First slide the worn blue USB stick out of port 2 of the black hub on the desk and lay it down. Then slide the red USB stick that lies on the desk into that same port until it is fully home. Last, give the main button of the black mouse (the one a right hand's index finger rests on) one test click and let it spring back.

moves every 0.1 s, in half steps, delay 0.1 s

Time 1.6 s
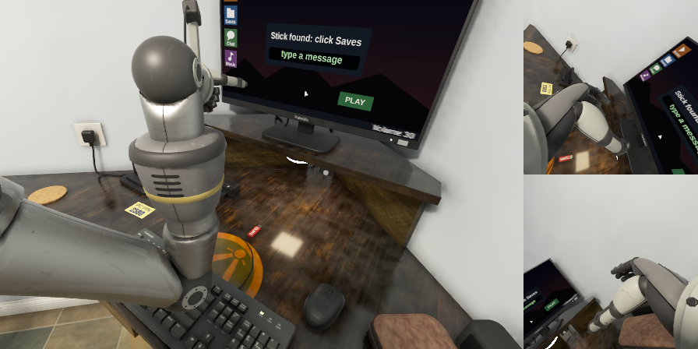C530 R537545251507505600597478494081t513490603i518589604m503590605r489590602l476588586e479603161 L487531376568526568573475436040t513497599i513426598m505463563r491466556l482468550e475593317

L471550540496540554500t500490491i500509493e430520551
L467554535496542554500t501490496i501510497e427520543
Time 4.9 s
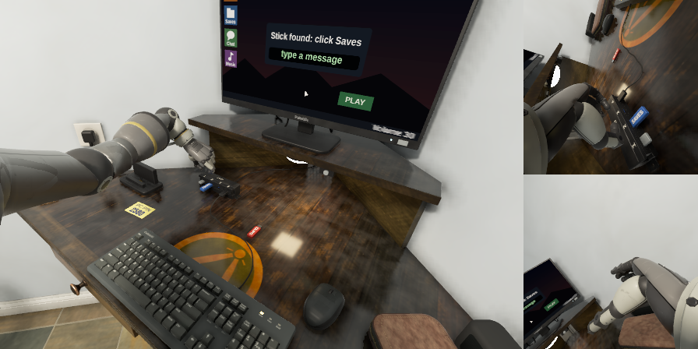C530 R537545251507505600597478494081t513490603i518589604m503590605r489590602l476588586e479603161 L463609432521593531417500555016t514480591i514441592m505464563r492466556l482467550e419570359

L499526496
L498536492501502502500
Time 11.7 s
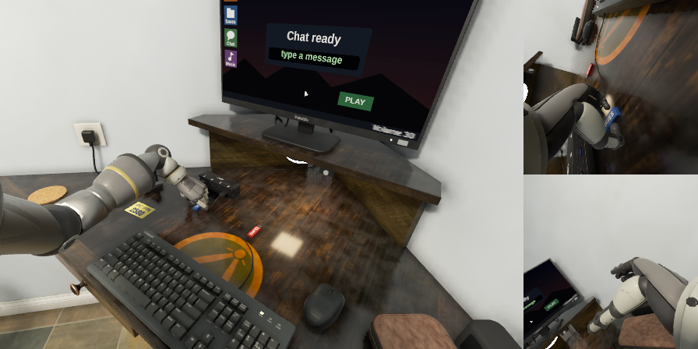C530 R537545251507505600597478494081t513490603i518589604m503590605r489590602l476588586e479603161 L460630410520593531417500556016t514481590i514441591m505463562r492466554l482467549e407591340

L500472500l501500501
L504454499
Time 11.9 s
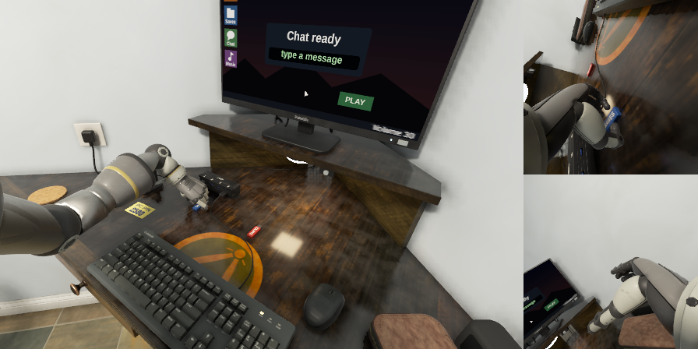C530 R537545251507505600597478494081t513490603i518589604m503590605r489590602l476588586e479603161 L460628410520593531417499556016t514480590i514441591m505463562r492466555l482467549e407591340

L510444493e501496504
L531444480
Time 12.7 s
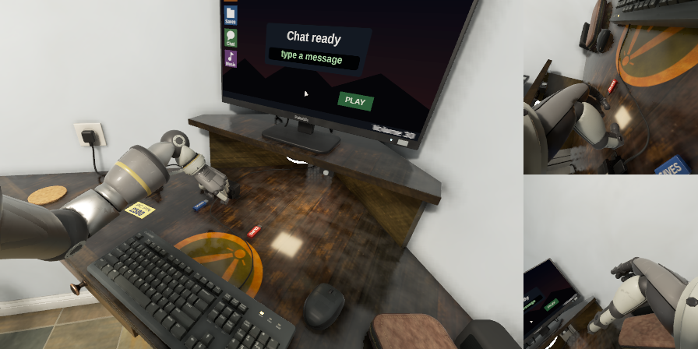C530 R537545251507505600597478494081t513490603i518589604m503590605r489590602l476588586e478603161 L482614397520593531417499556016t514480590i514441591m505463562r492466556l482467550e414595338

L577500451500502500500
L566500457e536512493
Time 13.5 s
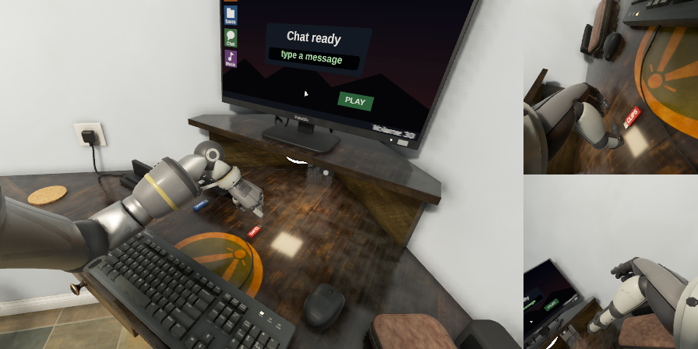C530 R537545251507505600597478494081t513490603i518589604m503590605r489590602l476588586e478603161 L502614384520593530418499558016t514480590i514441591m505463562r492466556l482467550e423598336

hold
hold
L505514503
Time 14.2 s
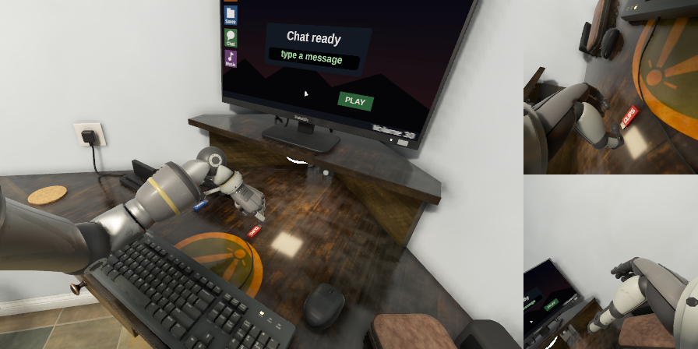C530 R537546251507505600597478494081t513490603i518589604m503590605r489590602l476588586e478603161 L504620385521593530418500557016t514480590i514441591m505463562r492466556l482467550e424599335

L509540503
L504534501
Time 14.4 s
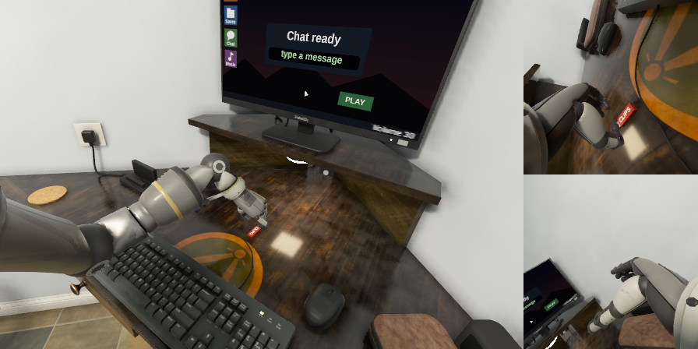C530 R537545251507505600597478494081t513490603i518589604m503590605r489590602l476588586e478603161 L505624386521593530418500557016t514480590i514441591m505463562r492466556l482467550e425599335

L501526502
L500518500
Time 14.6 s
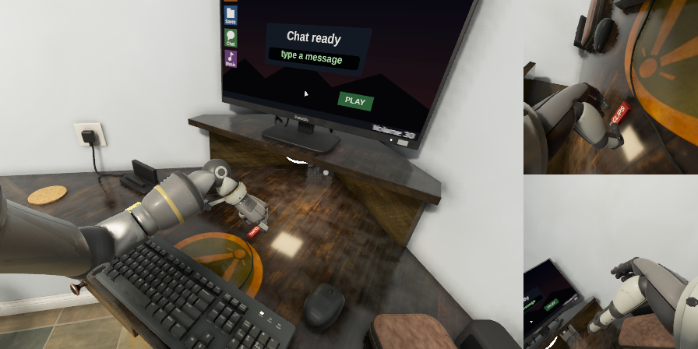C530 R537545251507505600597478494081t513490603i518589604m503590605r489590602l476588586e478603161 L506628386521593530418500557016t514480590i514441591m505463562r492466556l482467550e426599334

L500510500
hold
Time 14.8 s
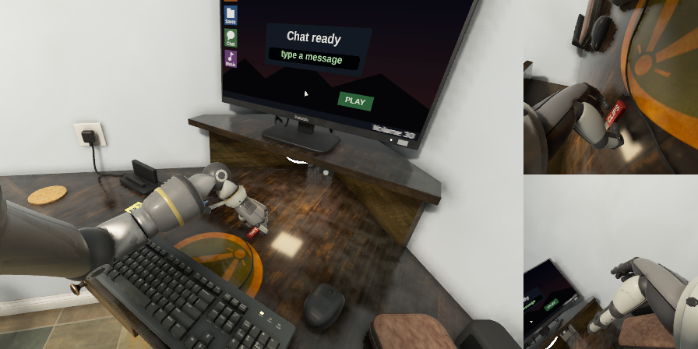C530 R537545251507505600597478494081t513490603i518589604m503590605r489590602l476588586e478603161 L506630386521593530418500557016t514480590i514441591m505463562r492466556l482467550e426600334

L500502500
hold
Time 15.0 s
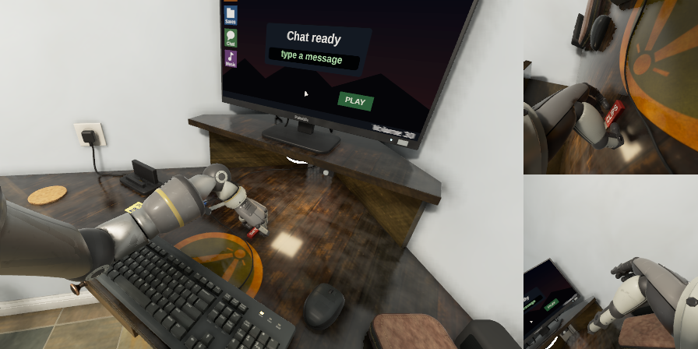C530 R537545251507505600597478494081t513490603i518589604m503590605r489590602l476588586e478603161 L506630386521593530418500557016t514480590i514441591m505463562r492466556l482467550e426600334

hold
L500500500
L502498501t500498500i500501500
Lt501495500i501505500
hold
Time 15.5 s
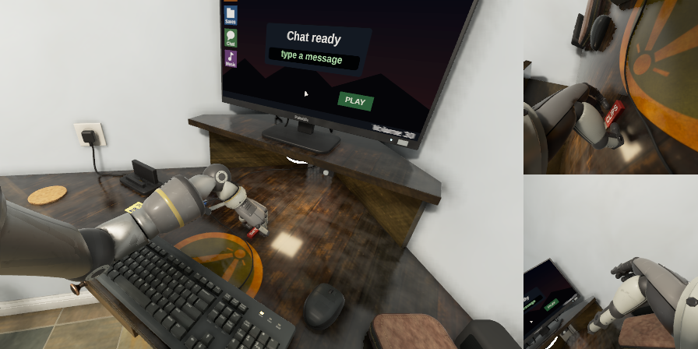C530 R537545251507505600597478494081t513490603i518589604m503590605r489590602l476588586e478603161 L506630386521593530418500557015t514480591i514441591m505463562r492466556l482467550e426600334

Li500505500
Lt500498500i500505500
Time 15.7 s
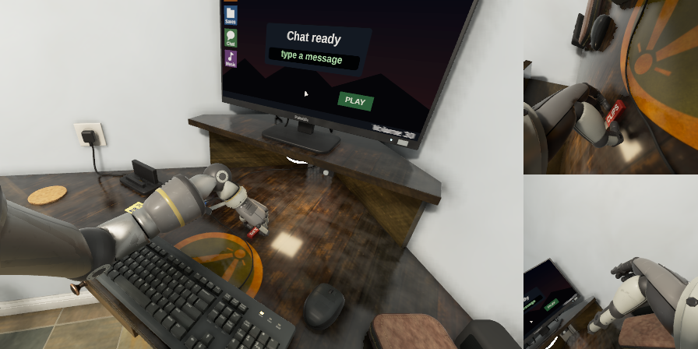C530 R537545251507505600597478494081t513490603i518589604m503590605r489590602l476588586e478603161 L506630386521593530418500557011t514477591i515444591m505463562r492466556l482467550e426600334

Li500505500
Li500501500
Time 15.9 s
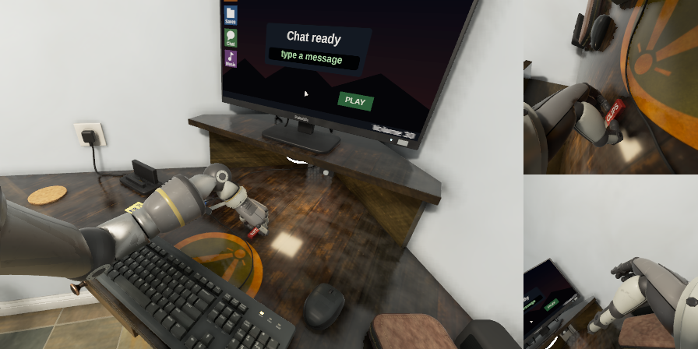C530 R537545251507505600597478494081t513490603i518589604m503590605r489590602l476588586e478603161 L506630386521593530418500557008t515476591i515447592m505463562r492466556l482467550e426600334

Lt500496498i501505498m500500499r500500499
Lt501489495i502510494m500500497r500500497l500500498
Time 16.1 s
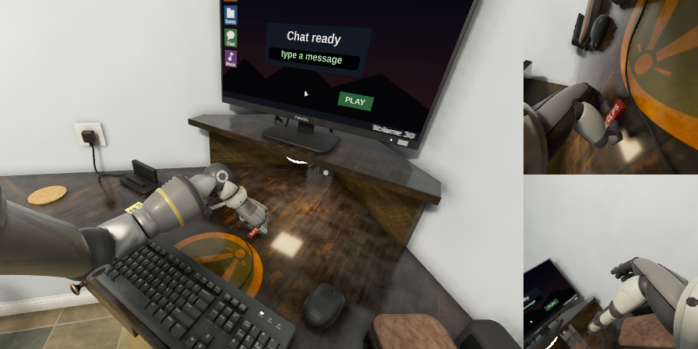C530 R537545251507505600597478494081t513490603i518589604m503590605r489590602l476588586e478603161 L506630386521593530418500557008t514476591i515447592m505463562r492466556l482467550e426600334

Lt502485492i503515491
Lm500500497
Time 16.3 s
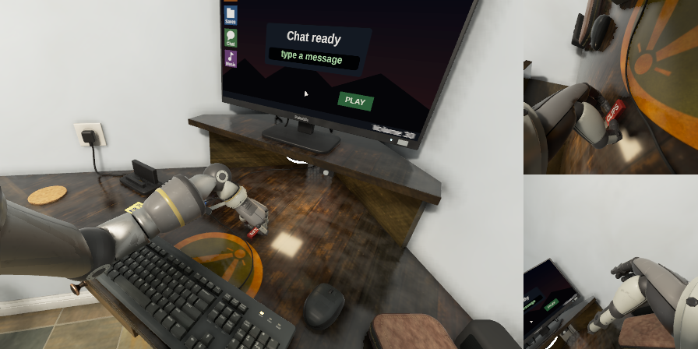C530 R537545251507505600597478494081t513490603i518589604m503590605r489590602l476588586e478603161 L506630386521593530418500557007t514475590i515448591m505463560r492466554l482467549e426600334

Lt502484492i503516491m500500497r500500498l500500498
Lr500500498
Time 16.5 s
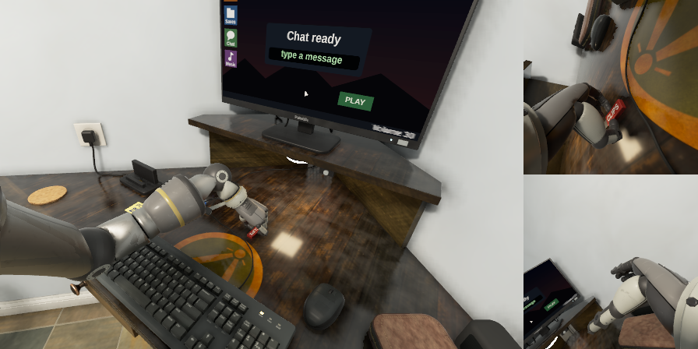C530 R537545251507505600597478494081t513490603i518589604m503590605r489590602l476588586e478603161 L506630386521593530418500557006t515474590i516448591m505463558r492466553l482467548e426600334

Lm500500497r500500498l501500498
Lr500500498l501499498
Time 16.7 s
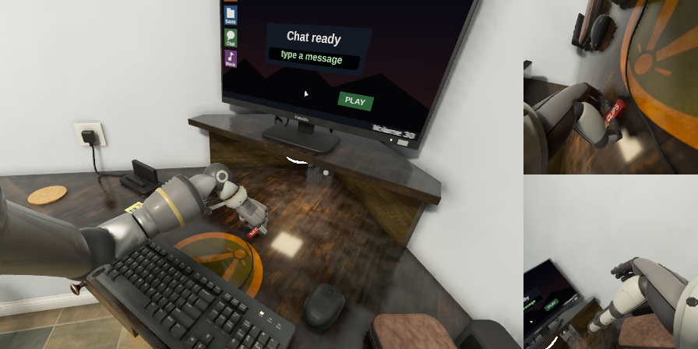C530 R537545251507505600597478494081t513490603i518589604m503590605r489590602l476588586e478603161 L506630386521593530418500557006t515474590i515448592m505463557r492466551l482467546e426600334

L500498500
L500488500i503516490m500500498r500500498l500500498
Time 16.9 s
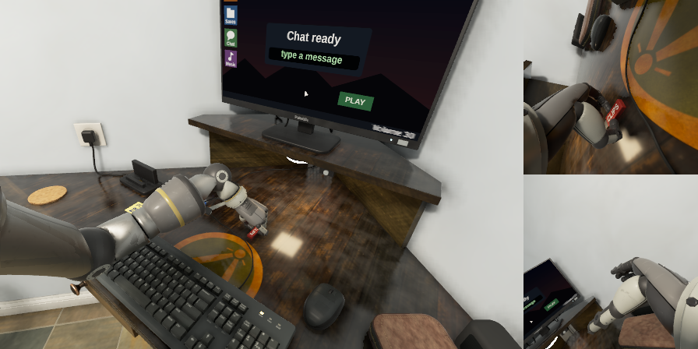C530 R537545251507505600597478494081t513490603i518589604m503590605r489590602l476588586e478603161 L506630386521593530418500557006t515474591i515448592m505463555r492466550l483466545e426600334

L500476500
L495460504e500496506
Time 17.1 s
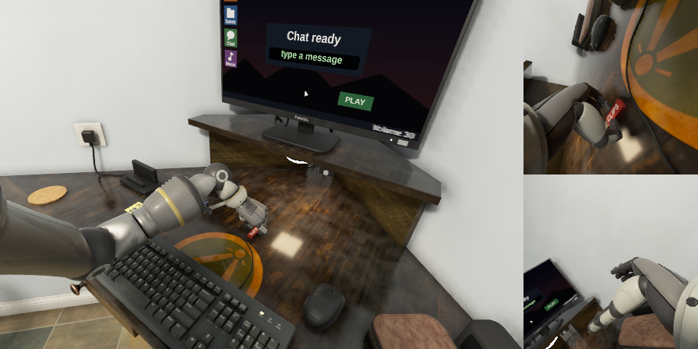C530 R537546251507505600597478494081t513490603i518589604m503590605r489590602l476588586e478603161 L506628386521593530418500557006t515474591i515448592m505463554r492466549l482466544e426599335

L488450508501498498500m500499499r500499499l500499499
L468456526503496497500
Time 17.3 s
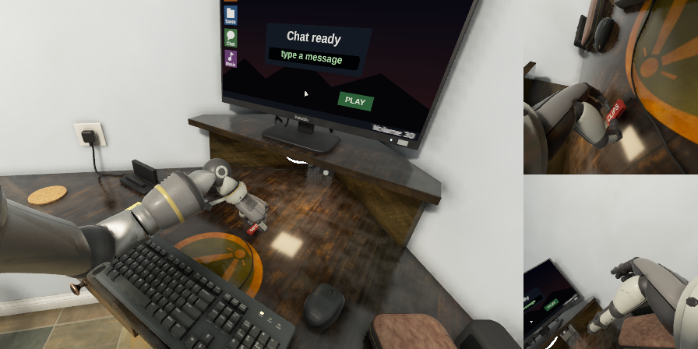C530 R537546251507505600597478494081t513490603i518589604m503590605r489590602l476588586e479603161 L506624386521593531417500556006t515474591i516448592m505463554r492467549l482466544e425599335

L448470541505494496500
L433486554509490495500
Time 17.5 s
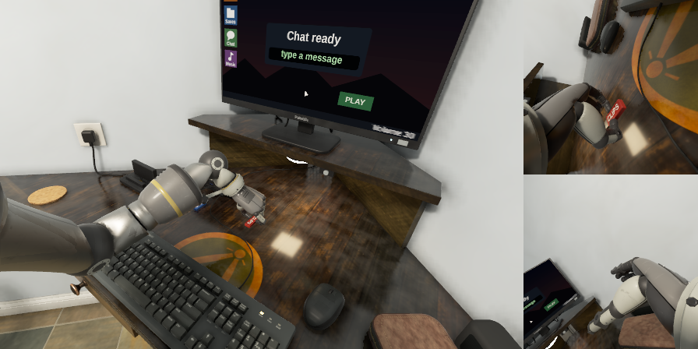C530 R537546251507505600597479494081t513490603i518589604m503590605r489590602l476588586e479603161 L503620388521592532417500555007t515474591i516448592m505463553r492466548l482465543e424598336

L424500559511490495500r500499499
L421506562511490495500
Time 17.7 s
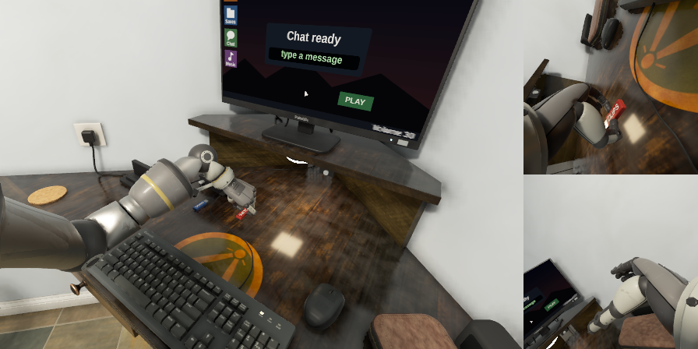C530 R537545251507505600597478494081t513490603i518589604m503590605r489590602l476588586e479603161 L494618396522590536414500552007t515474591i516448592m505462553r492466548l482465543e417597337

L421506564511490495500e470496499
L421506564509490495500e475494499
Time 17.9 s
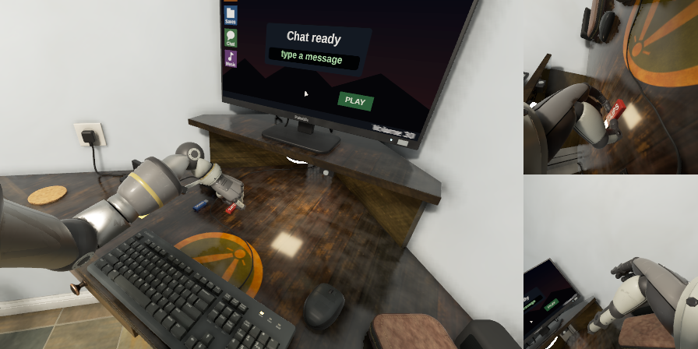C530 R537545251507505600597478494081t513490603i518589604m503590605r489590602l476588586e479603161 L486619403523589541413500549007t515474591i516448592m505462553r492465547l482465543e414596336

L421508562510490497500e475492501
L421506562511488496500
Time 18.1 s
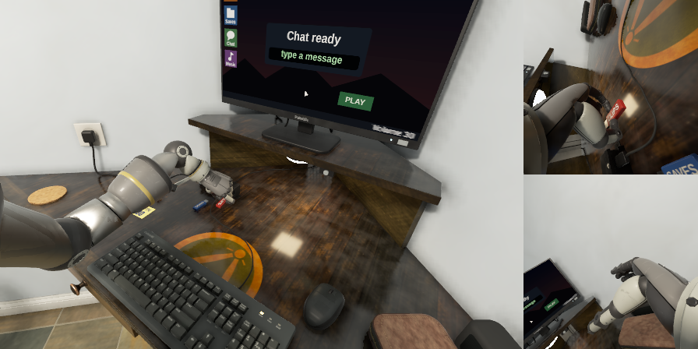C530 R537546251507505600597478494081t513490603i518589604m503590605r489590602l476588586e479603161 L479619408523587543411500546007t515474591i516448592m505462553r492465547l482465543e413596336

L425508563511488495500
L439512560509492495500
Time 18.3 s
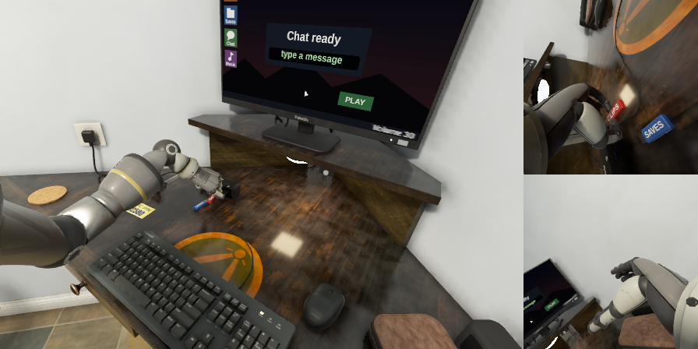C530 R537545251507505600597478494081t513490603i518589604m503590605r489590602l476588586e479603161 L469620416522584549409500542007t515474591i516448592m505462553r492465547l482465543e409594337

L457518557507494496500
L481522546506496498500
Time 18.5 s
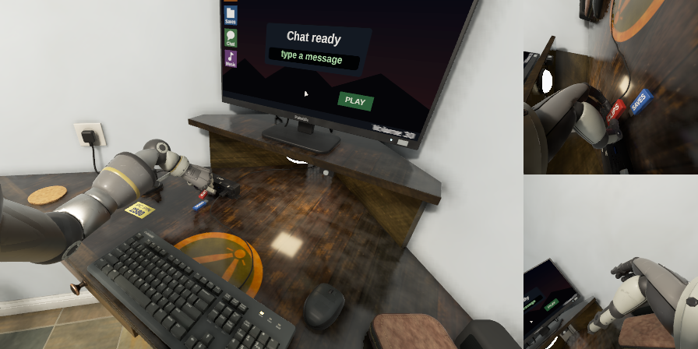C530 R537545251507505600597478494081t513490603i518589604m503590605r489590602l476588586e479603161 L463621423523583552408501539007t515474591i516448592m505462553r492465547l482465543e409593339

L500522535
L509520522
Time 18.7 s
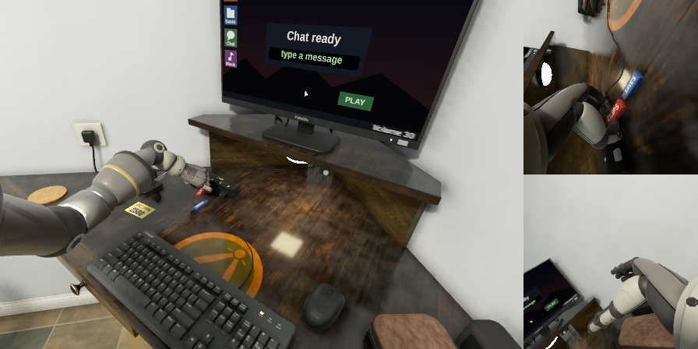C530 R537545251507505600597478494081t513490603i518589604m503590605r489590602l476588586e479603161 L462624427523581553408501538007t515474591i516448592m505462553r492465547l482465543e411591342

L507512515500498500500
L504506505
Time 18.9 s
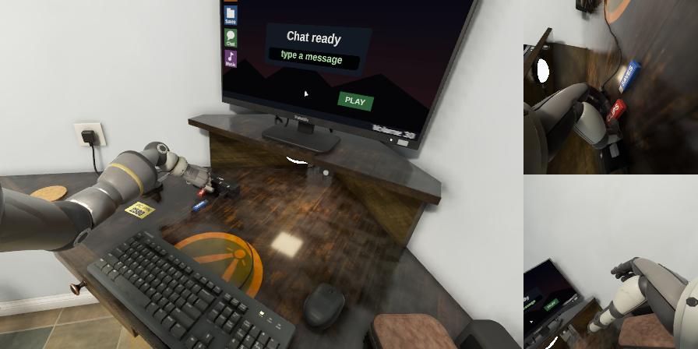C530 R537546251507505600597478494081t513490603i518589604m503590605r489590602l476588586e479603161 L462626430523581553408501538007t515474591i516448592m505462553r492465547l482465543e413590343

hold
hold
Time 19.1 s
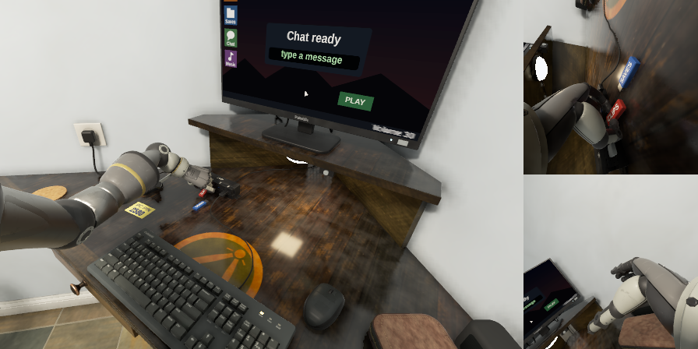C530 R537545251507505600597478494081t513490603i518589604m503590605r489590602l476588586e479603161 L463626430522581553407501538007t515474591i516448592m505462553r492465547l482465543e413590343

hold
L501498504502498501500
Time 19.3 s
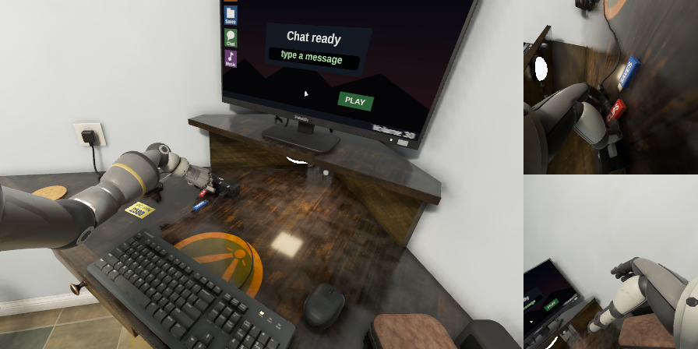C530 R537545251507505600597478494081t513490603i518589604m503590605r489590602l476588586e479603161 L463626430522581554407501538007t515474591i516448592m505462553r492465547l482465543e413590343

hold
L501498504
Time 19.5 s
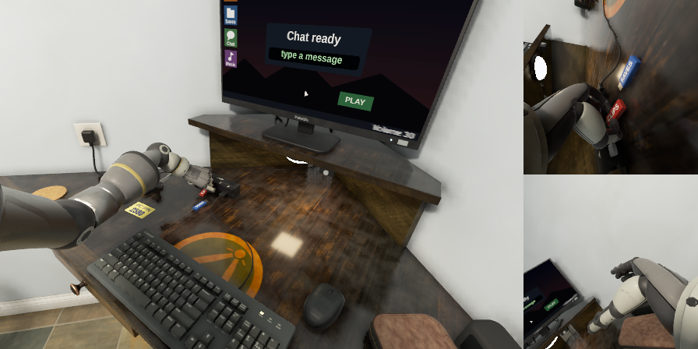C530 R537545251507505600597478494081t513490603i518589604m503590605r489590602l476588586e479603161 L463626431521581555407500537007t515474591i516448592m505462553r492465547l482465543e413590343

L501498504500498500500
L504498505
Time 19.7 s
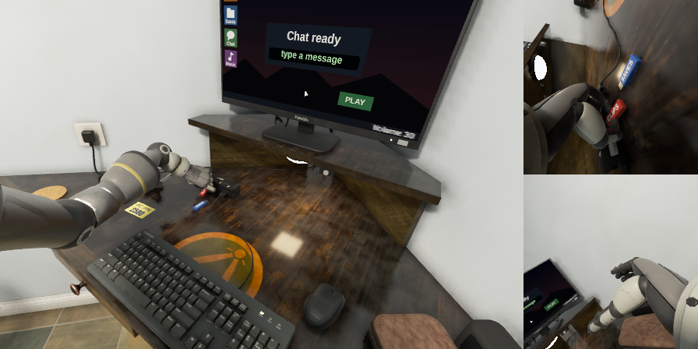C530 R537545251507505600597478494081t513490603i518589604m503590605r489590602l476588586e479603161 L463626431521581555407500536007t515474591i516448592m505462553r492465547l482465543e413590343

L506500505
L504502505
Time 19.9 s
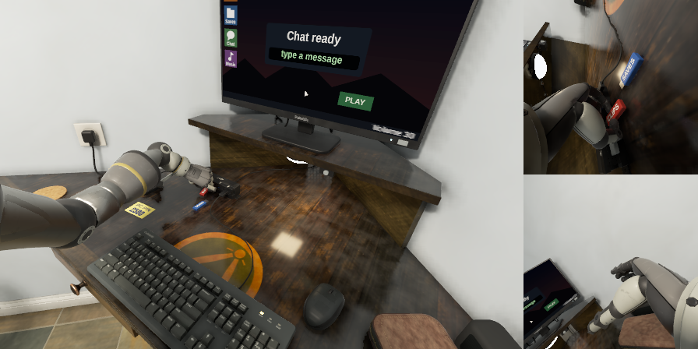C530 R537545251507505600597478494081t513490603i518589604m503590605r489590602l476588586e479603161 L463626431521581555407500536007t515474591i516448592m505462553r492465547l482465543e414590344

L503502503
L504502501
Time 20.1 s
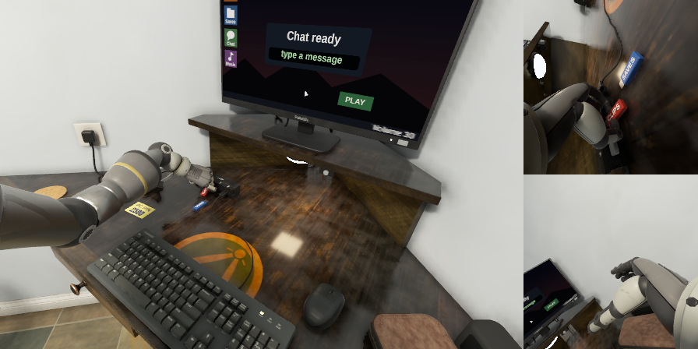C530 R537545251507505600597478494081t513490603i518589604m503590605r489590602l476588586e479603161 L464626432521581555407500536007t515475591i516449592m505462553r492465547l482465543e414590344

L506504500
L506506500
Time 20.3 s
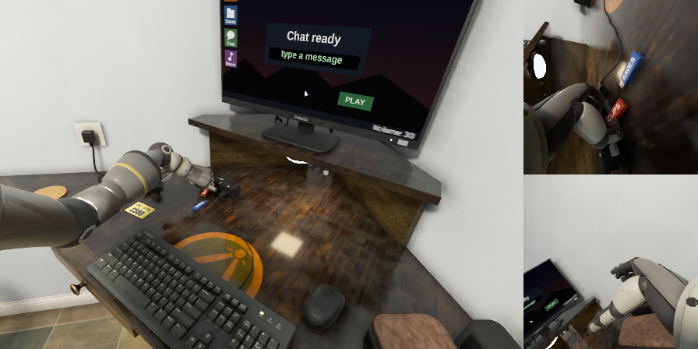C530 R537545251507505600597478494081t513490603i518589604m503590605r489590602l476588586e479603161 L464626432521581555407500536007t516475591i516449592m505462553r492465547l482465543e414590344

L506504498498502501500
L504502499491508505500
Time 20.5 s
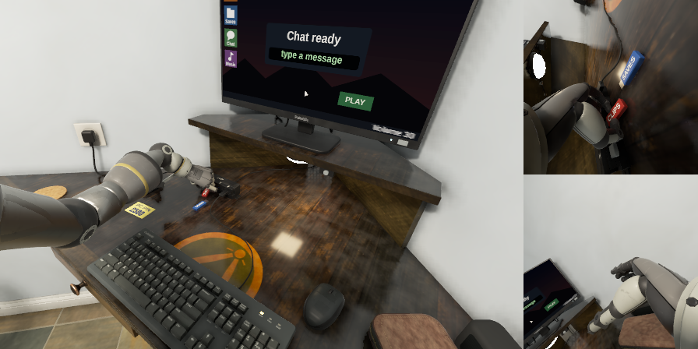C530 R537545251507505600597478494081t513490603i518589604m503590605r489590602l476588586e479603161 L464626432521581555407500536007t516475591i516449592m505462553r492465547l482465543e414590344

L501500502483516507500
L499496504480520510500
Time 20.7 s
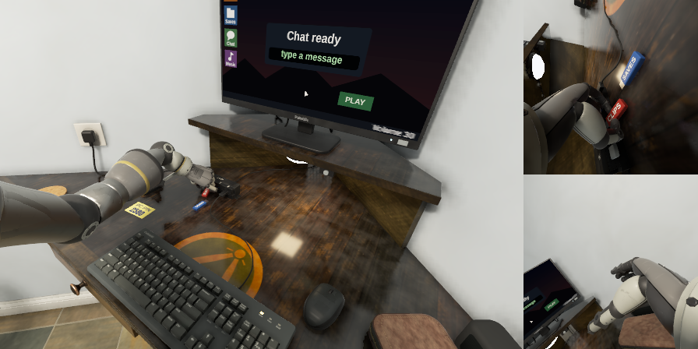C530 R537545251507505600597478494081t513490603i518589604m503590605r489590602l476588586e479603161 L464626432522584549409499541007t516475591i516449591m505462553r492465547l482465543e415586347

L499494504478520511500
L499494504480518510500
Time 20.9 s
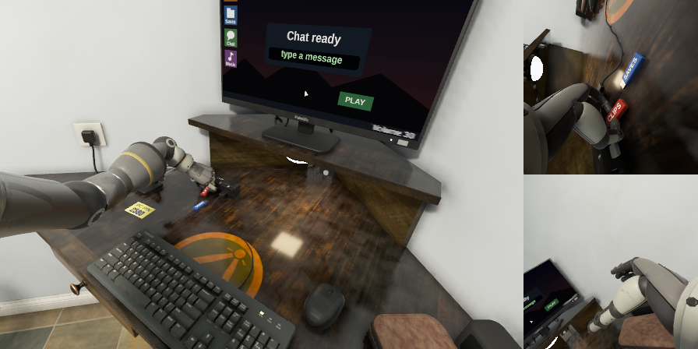C530 R537545251507505600597478494081t513490603i518589604m503590605r489590602l476588586e479603161 L464626432521589541412499547007t517475591i516449592m505462553r492465547l482465543e418581353

L499496504484514509500
L499496504490510507500
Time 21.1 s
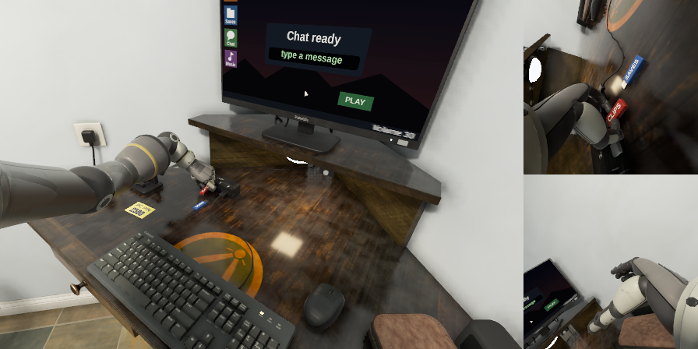C530 R537545251507505600597478494081t513490603i518589604m503590605r489590602l476588586e479603161 L464626432521591536414499551007t516475591i516449592m505462553r492465547l482465543e419578355

L499496504495508504500
hold
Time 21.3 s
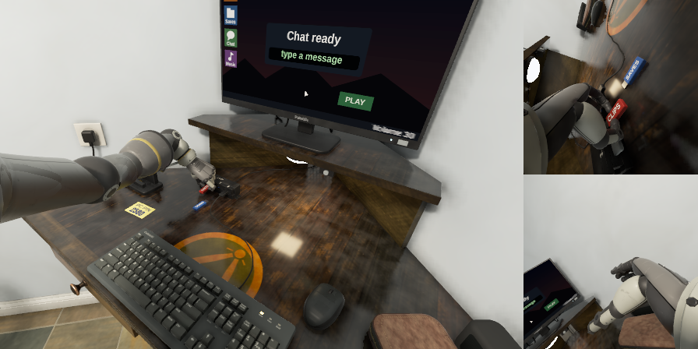C530 R537545251507505600597478494081t513490603i518589604m503590605r489590602l476588586e479603161 L463625432520593532416499555007t516475591i516449592m505462553r492465547l482465543e423573359

L501498502498500501500
hold
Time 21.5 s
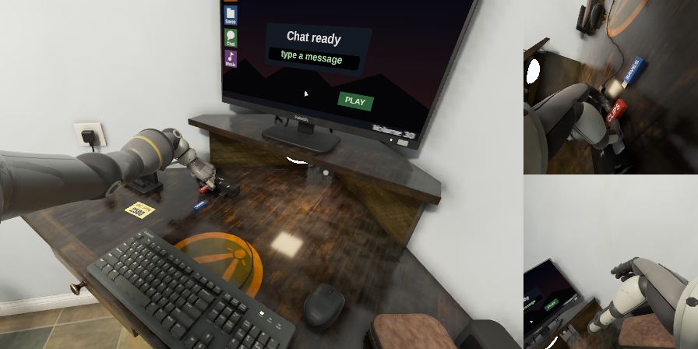C530 R537545251507505600597478494081t513490603i518589604m503590605r489590602l476588586e479603161 L463625432520593532416499555007t516475591i516449592m505462553r492465547l482465543e423572359

hold
L501500504
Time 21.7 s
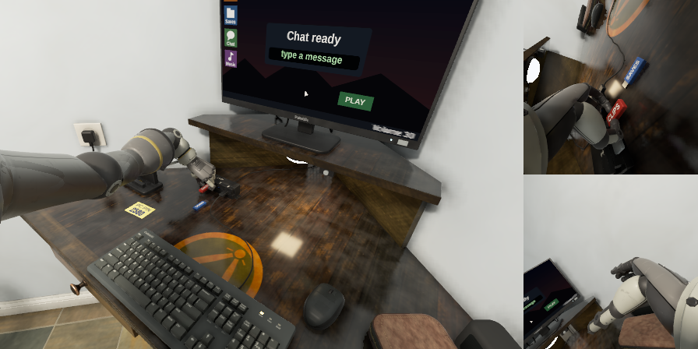C530 R537545251507505600597478494081t513490603i518589604m503590605r489590602l476588586e479603161 L463625432520593531416499555007t516475591i516449592m505462553r492465547l482465543e423572359

L504498507
L505498511
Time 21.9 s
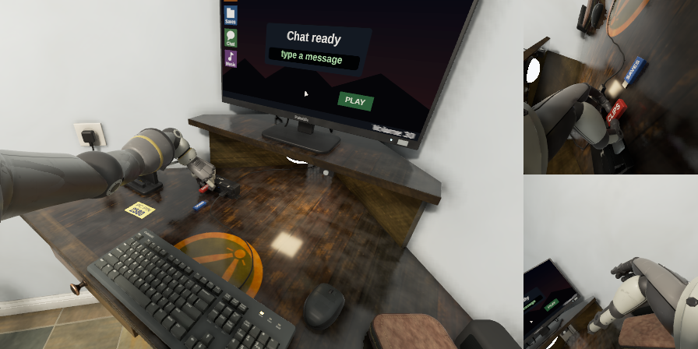C530 R537545251507505600597478494081t513490603i518589604m503590605r489590602l476588586e479603161 L464625433520593531416499555007t516475591i516449592m505462553r492465547l482465543e424571360

L505500511
L508500512
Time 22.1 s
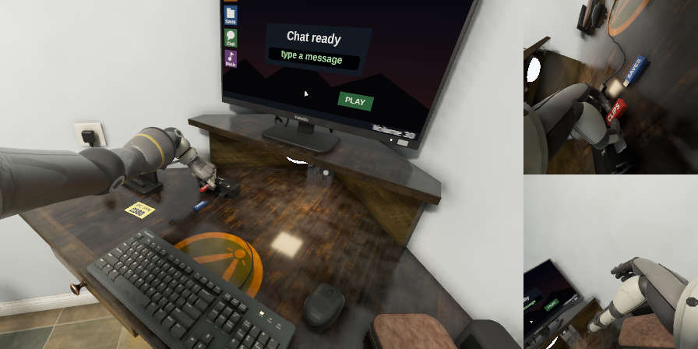C530 R537545251507505600597478494081t513490603i518589604m503590605r489590602l476588586e479603161 L464625433520593531416500555007t517475591i516449592m505462553r492465547l482465543e425569360

L508500512
L508500512
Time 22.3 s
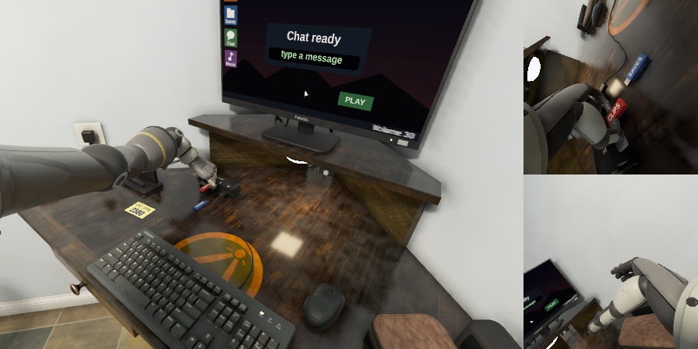C530 R537545251507505600597478494081t513490603i518589604m503590605r489590602l476588586e479603161 L465625434520593531416500555007t517475590i516449591m505462553r492465547l482465543e427567361

L508500512
hold
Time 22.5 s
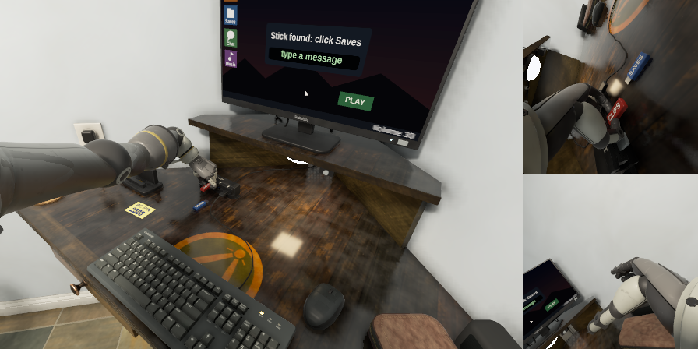C530 R537545251507505600597478494081t513490603i518589604m503590605r489590602l476588586e479603161 L465625434519593531416499555007t518475590i516449591m505462553r492465547l482465543e429565363

hold
hold
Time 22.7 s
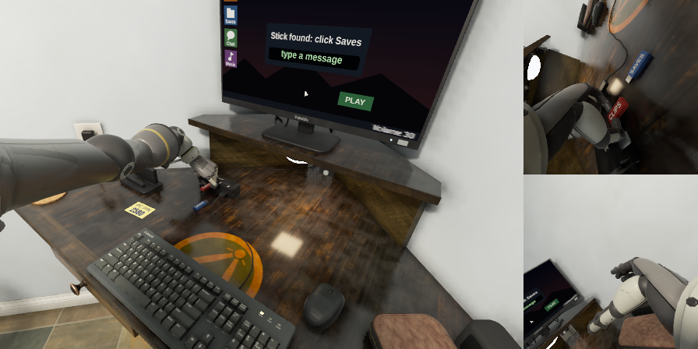C530 R537545251507505600597478494081t513490603i518589604m503590605r489590602l476588586e479603161 L465625435520593531416499555007t519475590i516449591m505462553r492465547l482465543e430564363

L503502503t498487494i501512493r500499500
L500500500t499496498i500505498
